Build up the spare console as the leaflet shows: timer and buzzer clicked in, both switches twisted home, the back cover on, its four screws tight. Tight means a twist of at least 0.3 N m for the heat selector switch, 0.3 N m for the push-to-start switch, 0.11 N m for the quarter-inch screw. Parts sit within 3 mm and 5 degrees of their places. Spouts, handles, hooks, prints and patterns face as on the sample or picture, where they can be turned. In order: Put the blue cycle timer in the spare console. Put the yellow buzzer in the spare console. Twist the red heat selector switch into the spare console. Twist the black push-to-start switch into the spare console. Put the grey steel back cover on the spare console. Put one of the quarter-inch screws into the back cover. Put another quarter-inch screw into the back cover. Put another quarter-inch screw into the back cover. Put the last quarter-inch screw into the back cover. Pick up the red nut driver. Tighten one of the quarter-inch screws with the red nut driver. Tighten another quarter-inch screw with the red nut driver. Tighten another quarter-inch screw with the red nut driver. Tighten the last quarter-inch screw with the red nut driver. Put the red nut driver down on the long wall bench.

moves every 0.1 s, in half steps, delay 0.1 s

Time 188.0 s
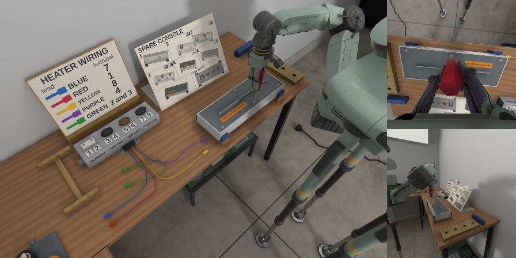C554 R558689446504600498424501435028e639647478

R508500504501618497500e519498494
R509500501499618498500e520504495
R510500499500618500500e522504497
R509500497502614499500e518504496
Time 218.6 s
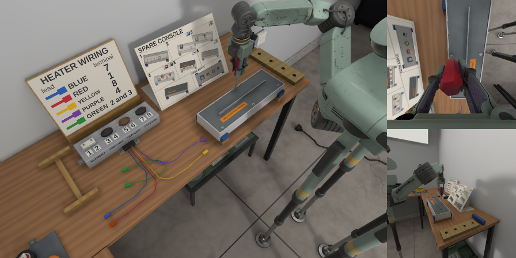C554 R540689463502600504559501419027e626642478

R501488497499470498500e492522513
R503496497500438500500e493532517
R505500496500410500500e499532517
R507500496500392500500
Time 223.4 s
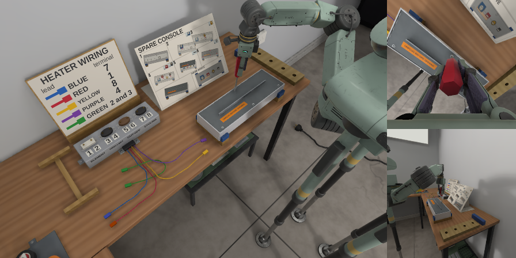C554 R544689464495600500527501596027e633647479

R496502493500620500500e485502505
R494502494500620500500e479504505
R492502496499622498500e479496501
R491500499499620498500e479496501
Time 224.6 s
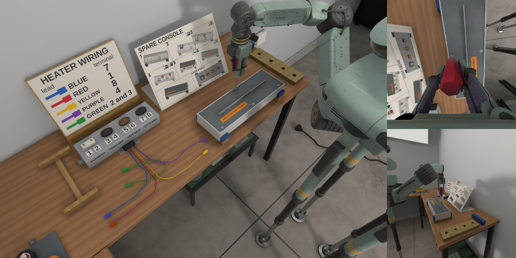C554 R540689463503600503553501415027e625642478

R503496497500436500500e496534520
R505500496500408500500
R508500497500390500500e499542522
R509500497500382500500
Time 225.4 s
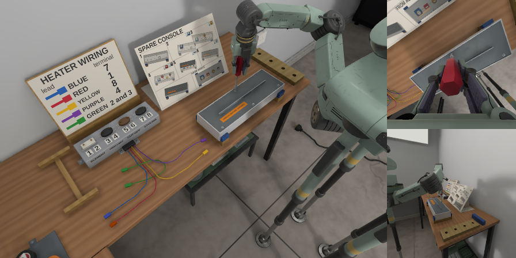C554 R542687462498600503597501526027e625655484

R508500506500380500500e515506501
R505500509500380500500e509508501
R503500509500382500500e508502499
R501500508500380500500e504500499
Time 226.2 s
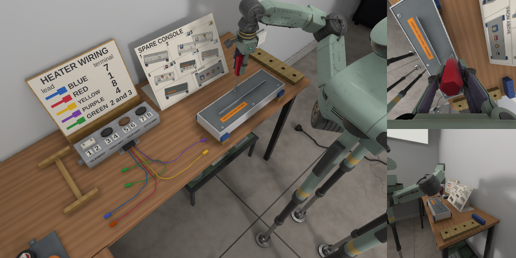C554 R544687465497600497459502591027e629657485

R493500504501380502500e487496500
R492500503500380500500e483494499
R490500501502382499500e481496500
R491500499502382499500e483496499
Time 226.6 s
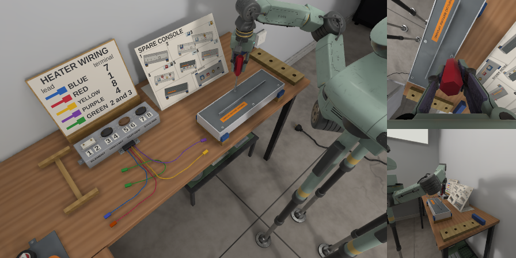C554 R542687466500600495403501526027e626656485

R490500497500380500500e486488496
R492498496500382500500e485494499
R494500496500384500500e487496500
R496502495500404500500e488504502
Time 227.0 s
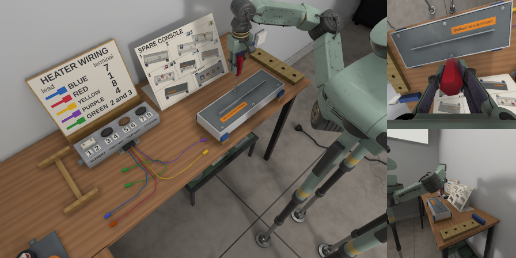C554 R540687466503600497418501443027e622654484

R496502495500426500500
R499508496500460500500e495510504
R499512498500486500500e506494498
R500510500e508492497
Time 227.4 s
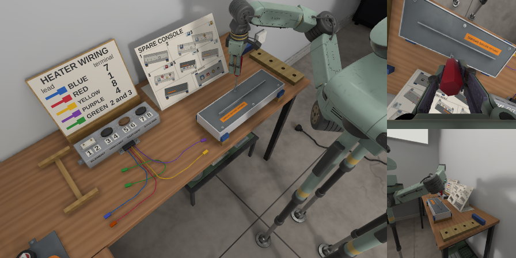C554 R539688465504600499459501409027e620656485

hold
hold
hold
R500502500500520500500
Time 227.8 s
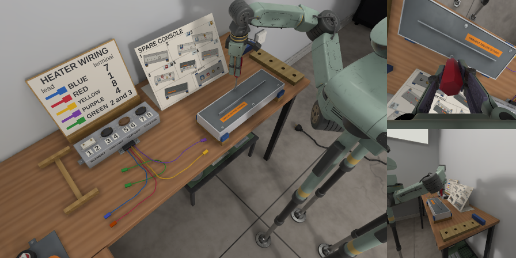C554 R539689465504600499460501408027e621655485

R501500502500540500500
R503500503498558501500
R503500503498566501500
R503500503500568500500
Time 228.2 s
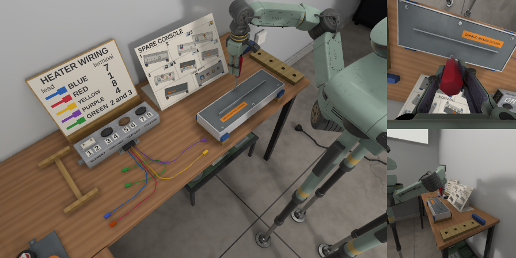C554 R540689466504600498439501421027e623652483

R503500503500564500500e518470483
R503500503500560500500
R503500501500556500500e509502501
R504500501500556500500
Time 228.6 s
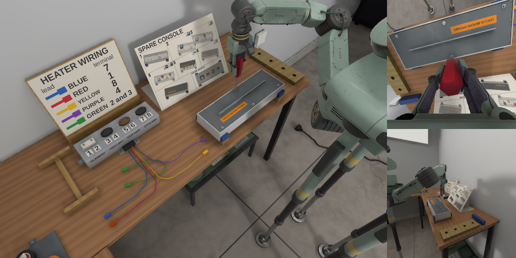C554 R541689466503600497409501459027e626646480

R504500501500558500500e510500499
R504500501498558501500e510512503
R504500501500556500500
R504500501500558500500e511496496
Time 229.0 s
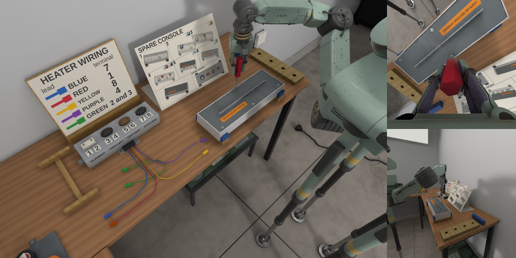C554 R541689466501600496400501499027e628648481

R504500499500558500500e508508504
R500500500500492500500e498500501
hold
R498500501500486500500
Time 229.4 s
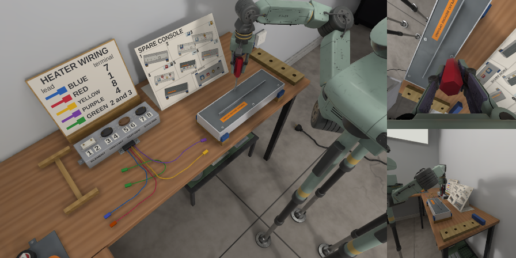C554 R542689466500600496403501523027e629648481

R500500500
R500500500500500500500
R500498500
R500488500
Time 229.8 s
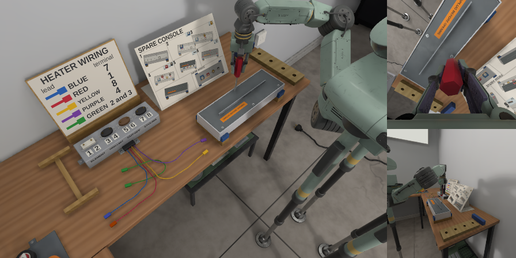C554 R542689466500600496401501517027e629647480

R500476500
R498476501500510500500
R497484503501524497500e491498499
R491486511502552495500e485496499
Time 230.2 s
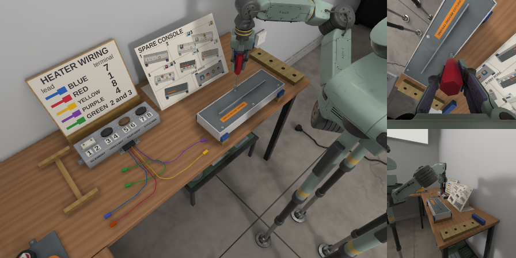C554 R542685467500600496402501522027e629646480

R486486520504580492500e477498501
R483492525506596492500e476490498
R482502527506600494500e475496500
R481508530508604493500e473498501
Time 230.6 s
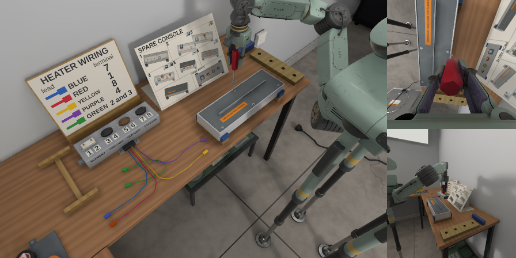C554 R539683471504600498431504572027e624645480

R480510528510604492500e470496500
R481514524514602493500e470494498
R483518518516602492500e472494497
R484522514519604494500e470496498
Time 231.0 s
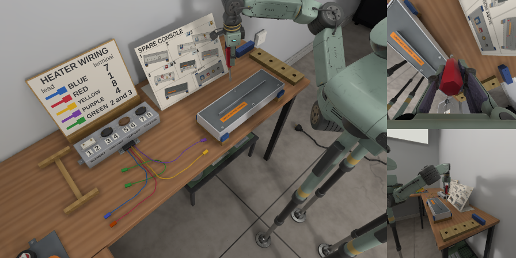C554 R535686476509600501499499600027e618644479

R484524510521602493500e468498498
R486528507525602493500e465500497
R487530505528598495500e463502498
R486532503528598497500e464496493
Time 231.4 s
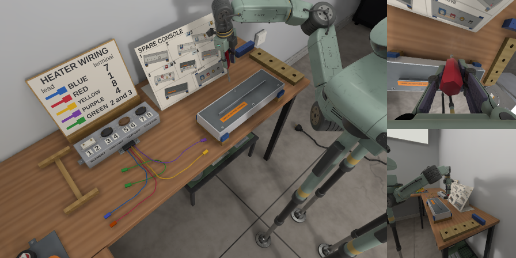C554 R531691479518598508567482572027e611644479

R486532503531598498500e461504497
R486534503535600498500e458500493
R486536503538596500500e457488485
R485538501542596500500e452504491
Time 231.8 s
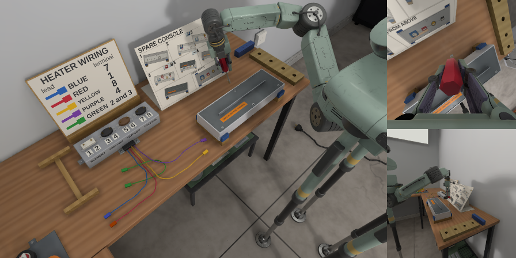C554 R528698479528595514596471505027e602644478

R485542499547594501500e445516493
R483550499551588500500e439512487
R482554498553584501500
R484550495549568500500
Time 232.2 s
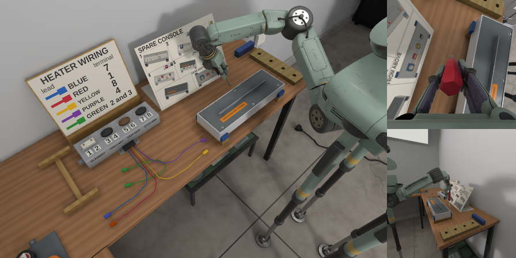C554 R525708479542588524574482436027e591645475

R485542494538550500500
R482534489517528507500
R473528484498510518500
R468530481486500526500
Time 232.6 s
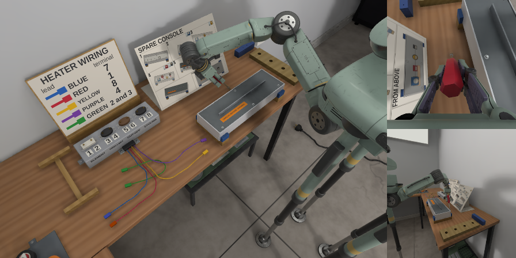C554 R521717477548583528550500414028e580648472

R466538482483498531500
R466544482482500534500
R471546484481500532500
R476550487479500532500
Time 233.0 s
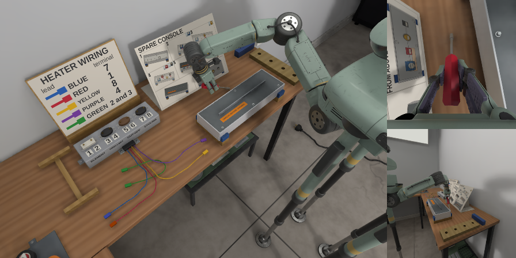C554 R514724473530594518550501414025e583651476

R482552489481500532500
R487544494485500524500
R492532496491498516500
R497522497496498506500
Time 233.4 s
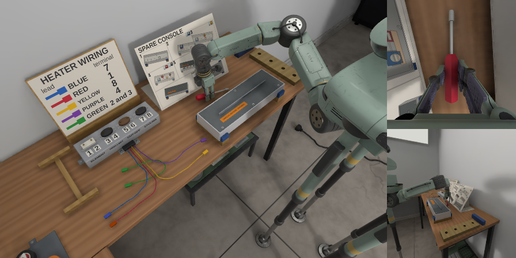C554 R511734471513599508550500413025e591657481

R498512501502500499500
R500506500503500497500
hold
hold
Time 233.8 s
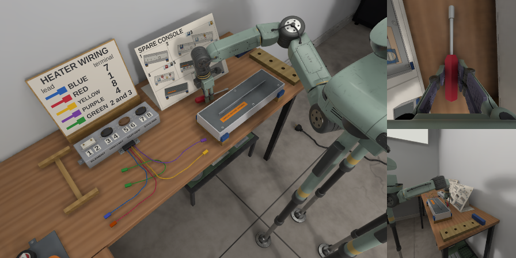C554 R511736471513599509551501414025e590658481

R503502501498500501518
hold
hold
hold
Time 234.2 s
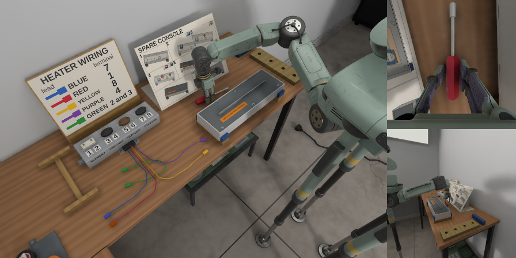C554 R511736471513599508551500414036e591659482

hold
hold
R500498500
R500492500
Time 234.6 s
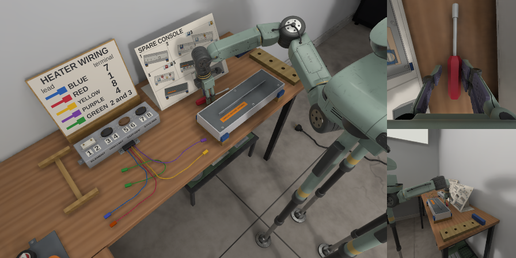C554 R511736471513599508551500414043e591659482

R500478500
R500452500
R498430501
R497418499
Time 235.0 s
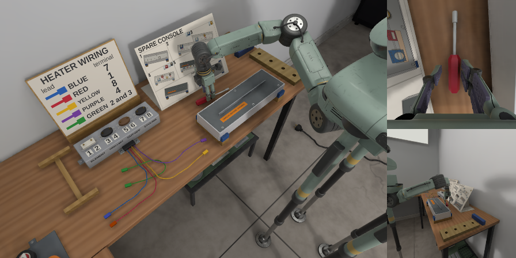C554 R511729471513599508551501414043e591656481

R497416499
R495426498
R495446498
R497472497
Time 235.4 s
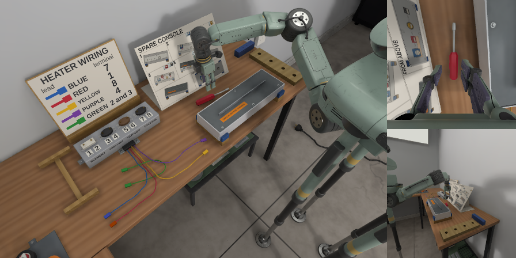C554 R510712471513599508551501414043e592649478

hold
hold
R510490492502492506540e522512514
R523476486503484514540e546520524
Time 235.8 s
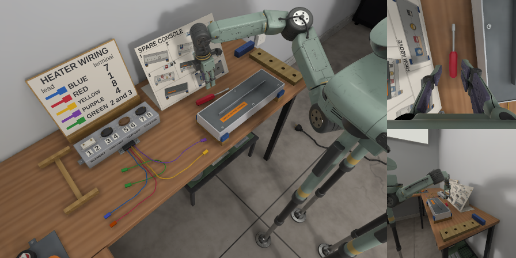C554 R510710470512599508551501414043e592647477

R531464481503478520540e565516524
R535460478503474522540e569520523
R537460477506474523540e572518520
R537460479508474523540e572508511
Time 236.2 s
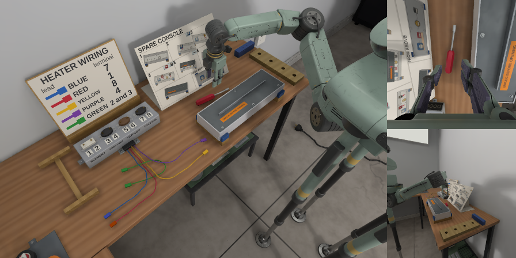C554 R517702466496599512564512424044e604651482

R535460479509474520540
R533462478508476518540
R522474484505484513538
R514486491503490508500
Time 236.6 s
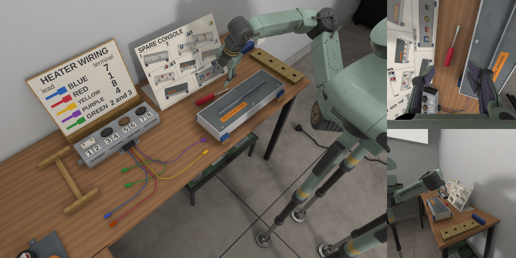C554 R524694462478596516573527438075e619652483

hold
hold
R500500500
hold
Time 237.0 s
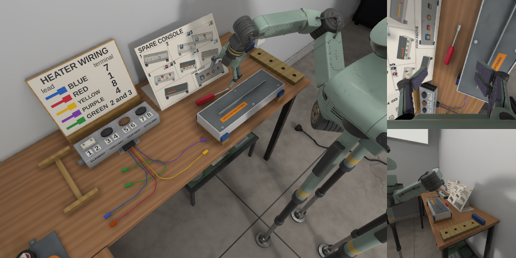C554 R525693461476596516575529440100e623652483

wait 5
R500498500
hold
hold
hold
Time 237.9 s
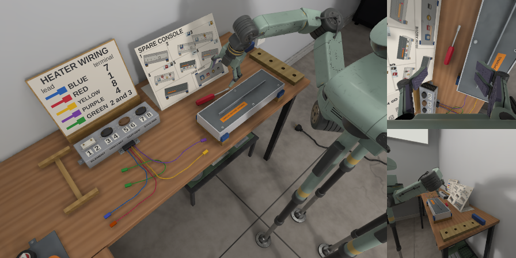C554 R525693461476596516575529440100e622652483

hold
hold
hold
hold
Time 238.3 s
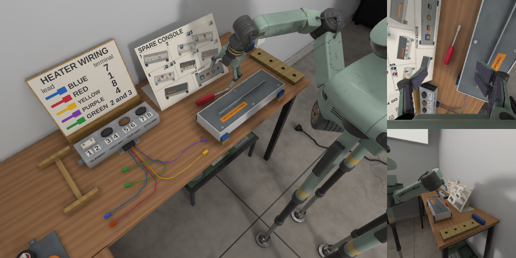C554 R525693461476596516575529440100e622652483

hold
hold
hold
hold
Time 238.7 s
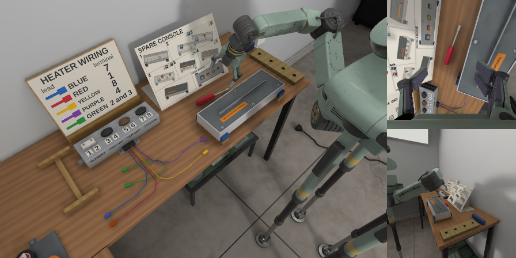C554 R525693461476596516575529440100e622652483

done
